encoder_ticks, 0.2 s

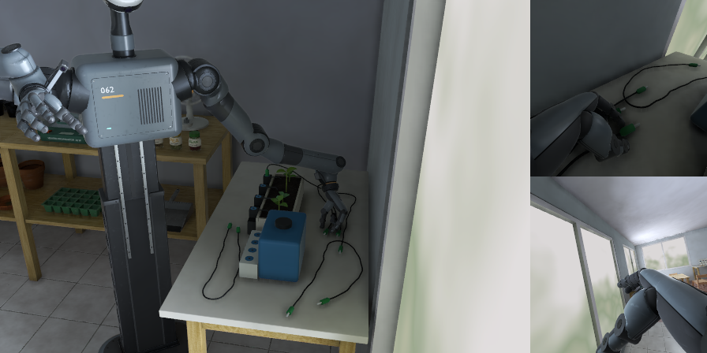R joints -52 100 76 139 -136 46 -56, 505 -207 637, 72 51 -47, 69 -58 44, 96, tips 17 -13 122, 29 106 123, 6 107 125, -18 107 121. L joints -1 31 80 41 47 -78 -46, 180 644 15, 17 -55 -82, -81 -55 20, 11, tips 16 -27 124, 25 -65 125, 6 -44 74, -13 -41 66. Torso joints 849. Base. Camera 1576 -243 997, -82 37 -43, 41 91 1
1461,3186,2912,3624,499,2571,1414,96,17,-13,122,29,106,123,6,107,125,-18,107,121,2034,2400,2955,2518,2583,1163,1525,11,16,-27,124,25,-65,125,6,-44,74,-13,-41,66,849,0,0,2048

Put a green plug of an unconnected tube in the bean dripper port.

1462,3189,2913,3624,498,2574,1416,96,17,-13,122,29,106,124,6,107,125,-18,107,121,2035,2407,2952,2501,2584,1171,1519,11,16,-27,124,25,-66,125,6,-44,74,-13,-41,66,849,0,0,2048
